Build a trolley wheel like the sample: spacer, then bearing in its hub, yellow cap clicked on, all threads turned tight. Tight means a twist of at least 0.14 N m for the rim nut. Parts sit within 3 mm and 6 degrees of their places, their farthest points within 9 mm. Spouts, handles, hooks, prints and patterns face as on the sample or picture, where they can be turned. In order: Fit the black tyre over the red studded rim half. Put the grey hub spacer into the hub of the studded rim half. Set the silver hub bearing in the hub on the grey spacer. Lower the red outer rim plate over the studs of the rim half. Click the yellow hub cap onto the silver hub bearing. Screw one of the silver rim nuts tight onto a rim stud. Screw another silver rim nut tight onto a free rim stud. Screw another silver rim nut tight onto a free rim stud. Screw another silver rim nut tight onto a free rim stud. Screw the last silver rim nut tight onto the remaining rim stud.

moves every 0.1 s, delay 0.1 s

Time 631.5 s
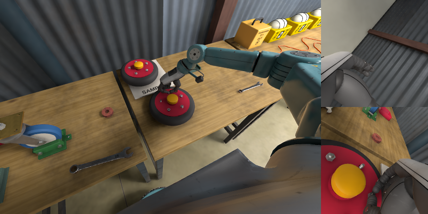C554 R510624363501600500400501505001t519536606i518559608m506544568e589561324 L362480272466497594591526533096t515512623i521394624m504394625e378525178 E475554

R500501501500503501500t499499500i501501500m500500502
R500502501500480500500i501502500
R499501501499463500500t499498500i500503500
R499500499499453500500t500498500i501502500
R499500499500447500500
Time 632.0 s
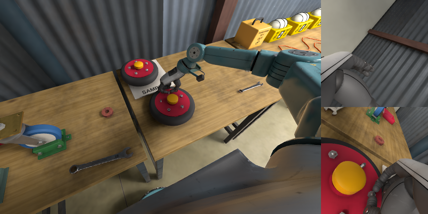C554 R510624363500600500401500484003t518534606i519561608m506544570e588560325 L362479272466497594591526533096t515512623i521394624m504394625e378525178 E475554

R498500499500443500500t500499500i500501500m500500502
R498500499500443500500t500501500i499499500m500500505e439497515
R499499499500458500500t500501500
R500498500500480500500t501507497i500493497m500500501
R501500500501510499500t500502500i500497500m500500501
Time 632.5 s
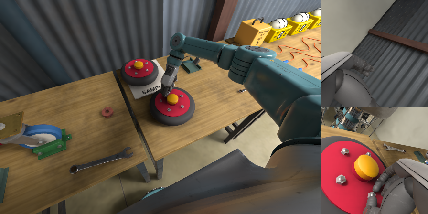C554 R509624362499600499448499415004t518534606i519561608m506544574e563562332 L362479272466497594591526533096t515512623i521394624m504394625e379525178 E475554

R501501501501537499500t500505497i500495497m500500499
R502501501500552499500t501513493i502489493m500500497e556500487
R502500501500557500500t503520487i504482487
R501500501500555500500m500500497
R501500501500551500500t503521487i504480487m500500497
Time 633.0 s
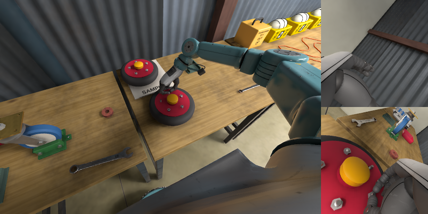C554 R510624363501600500405501470001t517536606i518559607m506544571e580562328 L362480272466497594591526533096t515512623i521394624m504394625e378525178 E475554

R501500501500542501500t502514492i503486492m500500498
R501500501500525502500t501503498i501496498m500500501
R500501501500505501500t501499500i500501500
R500501501500482500500t502498500i500502500
R499500500500465500500e479504510
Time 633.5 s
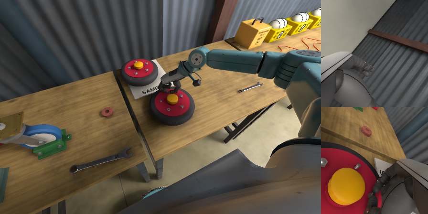C554 R510624363500600500401500513001t517535606i519559607m506544570e592560323 L362480272466497594591526533096t515512623i521394624m504394625e378525178 E475554

R498500499500454500500t500498500
R498499499500448500500i500501500m500500501
R499500498500444500500t500499500m500500502
R499500499500443500500t500499500
R499499499500457500500m500500502
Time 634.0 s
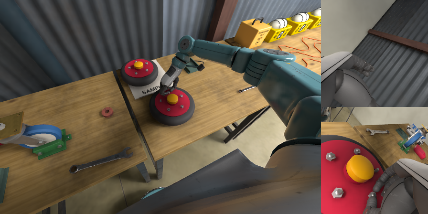C554 R510624363500600500426500433005t517533606i518561608m506544572e574563330 L362480272466497594591526533096t515512623i521394624m504394625e378525178 E475554

R499499499499479500500i499501500m500500502
R501500500500494499500t500499501
hold
hold
R500500500500502500500t500503500i500497500
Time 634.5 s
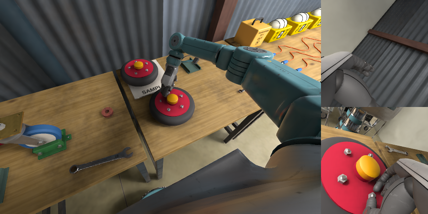C554 R509624362500600500449500414006t517532607i518562608m506544574e561562332 L362480272466497594591526533096t515512623i521394624m504394625e378525178 E475554

R501500500500503500500t500505500i501495500e504497501
R501500500500503500500
Rt500499500i501495500
R500500500500501500500t500498499i500499499
Rt501506495i501492495m500500499
R500501501500501500500t502515491i503486490m500500497
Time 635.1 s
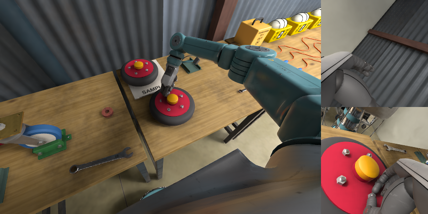C554 R510624362500600500445500416002t517534607i519558608m506544574e563562332 L362480272466497594591526533096t515512623i521394624m504394625e378525178 E475554

Rt503521487i504481486
R500500501500501500500m500500497
Rt503521487i505479486m500500497
R500500500500501500500m500500497
R500501500500501500500m500500497
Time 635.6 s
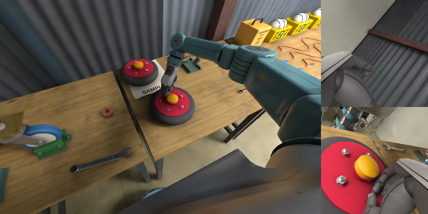C554 R510624363500600500444500417001t518535606i519558608m507544570e563562332 L362480272466497594591526533096t515512623i521394624m504394625e378525178 E475554

R500501501500501500500i505479485m500500497
hold
R500501501500501500500m500500497
hold
R500501501500501500500m500500497
R500501501500501500500
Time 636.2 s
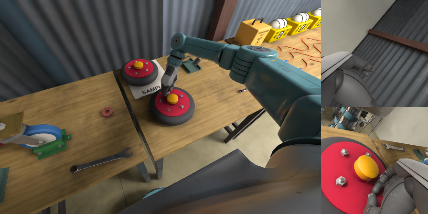C554 R510624363500600500443500418001t518535606i518558608m507544565e564562332 L362480272466497594591526533096t515512623i521394624m504394625e378525178 E475554

hold
Rm500501499
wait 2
R500501501500515500500
R500501501500530500500
R501501501500537500500
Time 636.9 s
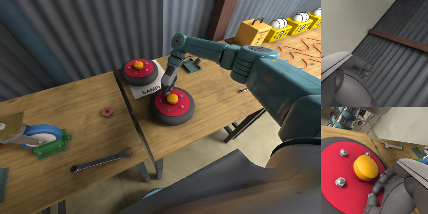C554 R510624363500600500437500423002t518535606i518558608m507545563e566562332 L362480272466497594591526533096t515512623i521394624m504394625e378525178 E475554

R501501501500538500500e538498490
R501502502500538500500
R501502502500538501500
R501502502500538501500
R501502501499536500500
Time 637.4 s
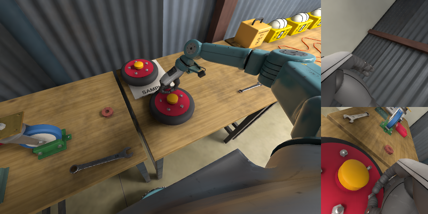C554 R510624363500600501403501477002t516535607i518558608m507545563e585561326 L362479272466497594591526533096t515512623i521394624m504394625e378525178 E475554

R501502501499524500500e514492495
hold
hold
hold
R500502501500500500500t504512493i502488493
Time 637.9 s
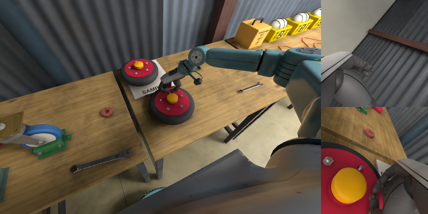C554 R510624363500600500401500511002t513534607i518558609m507545563e591558324 L362479272466497594591526533096t515512623i521394624m504394625e378525178 E475554

R500502502t499500500i500499500
R500502503500499500500t500499500i500501500
R500501502t500498500i500502500
R501501501500499500500t500497500i500503500
R500500500500498500500t501495500i499506500m500499503
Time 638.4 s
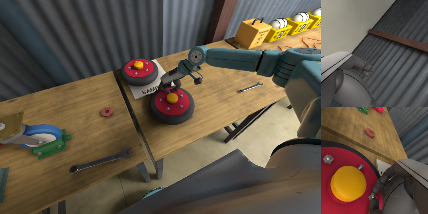C554 R510624364500600500400500509004t512533607i518559609m507545563e591559324 L362479272466497594591526533096t515512623i521394624m504394625e378525178 E475554

Rt503497500m500499507
Rt504499500i500503499m500498507
Ri500501499m500499507
Rt502500500m500500505
Rm500501504
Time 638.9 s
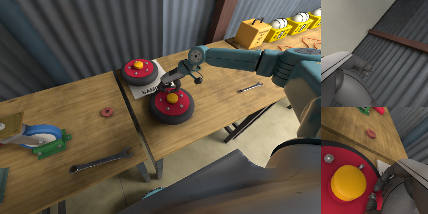C554 R510624364500600500400500508009t516530607i518564608m507543571e590559324 L362479272466497594591526533096t515512623i521394624m504394625e378525178 E475554

R500500500500496500500t501502499i500498499
R500500501500490500500t501508497i501493497m500500499
R500500501500485500500t501503499i500498499m500500501
R500500500500482501500t501508497i501493497m500500498
R500499499500482501500t501499500i500499500m500500501
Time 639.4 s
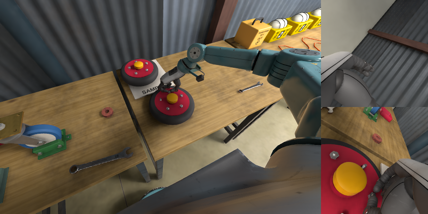C554 R510624364500600500400500492003t517534605i518560606m507543573e588560325 L362479272466497594591526533096t515512623i521394624m504394625e378525178 E475554

R500500499500482500500t501505498i501494498m500500498
R499500500500486500500t501509496i501491496m500500497
R499501500500492499500t502517491i503485492
R499501500500497499500t502518490i503485491m500500497
Rt502519489i504483490m500500497
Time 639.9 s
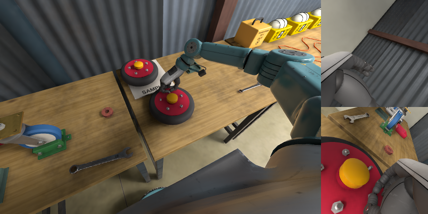C554 R510624364500600500405500469000t518537605i519556605m507544570e583562327 L362479272466497594591526533096t515512623i521394624m504394625e378525178 E475554

Rt502519488m500500497
R500502500t502520487i504482489m500500497
R500502500500501500500m500500497
Rm500500497
hold
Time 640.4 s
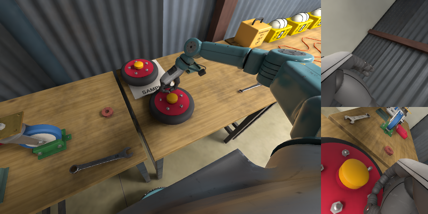C554 R510623364500600500405500469000t518537606i519555607m507544565e582561327 L362479272466497594591526533096t515512623i521394624m504394625e378525178 E475554

R501503500500501500500
Ri504483487m500501499
R501503500500502499500
hold
hold
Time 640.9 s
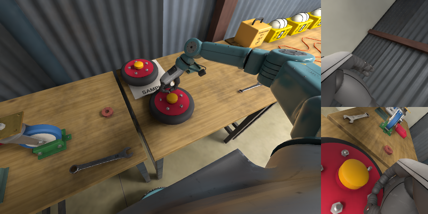C554 R510623364500600500405500470000t518537606i519555607m507544563e583561327 L362479272466497594591526533096t515512623i521394624m504394625e378525178 E475554

R501503500499501500500
hold
R501503500500501500500
hold
hold
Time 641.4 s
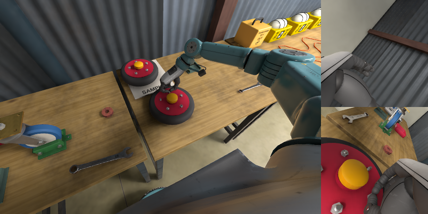C554 R510623364500600500404500471000t518537606i519555607m507545563e583561327 L362479272466497594591526533096t515512623i521394624m504394625e378525178 E475554

hold
R501503500500514500500
R501503500500526499500
R501503500500532500500e521491492
R501503501499530500500
R501503501499520501500
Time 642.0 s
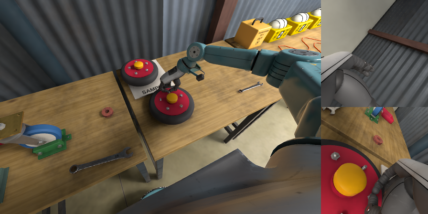C554 R510623364500600501400500499000t517537606i519555607m507545563e589560325 L362479272466497594591526533096t515512623i521394624m504394625e378525178 E475554

hold
hold
R501503501500501500500
hold
hold
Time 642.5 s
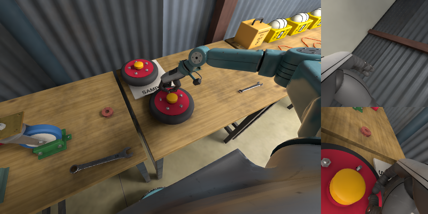C554 R510624364500600500401500516000t516538606i519555607m507545563e591558324 L362480272466497594591526533096t515512623i521394624m504394625e378525178 E475554

Rt503511494i502490495
R500503501500500500500t501500500i500499500
R500503501500499500500t499499500i499501500
R500503500500498500500t498498500i497503500
R500502500t499497501i499503500
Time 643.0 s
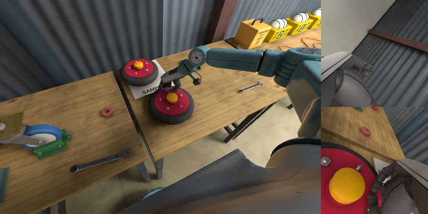C554 R510624364500600500401500515000t517537606i520555607m507545563e591558324 L362480272466497594591526533096t515512623i521394624m504394625e378525178 E475554

R500501500500499500500t499496500i499503500
Rt501492501i499506500m500499504
Rt502491502i499506501m500500506
Rt502492502
Rt501498501i499502501m499500506
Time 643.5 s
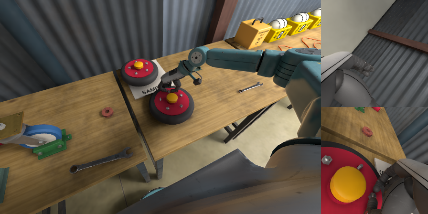C554 R510624364500600500401500513008t516530606i518562607m507544566e591559324 L362480272466497594591526533096t515512623i521394624m504394625e378525178 E475554

Rt500502499m499499505
R500500500500497500500m500499505
R500499501500491500500t500506497i501494497m500500501
R499499501500486500500t500502500i500498500m500500501
R499500500500485500500t501505499i501495498
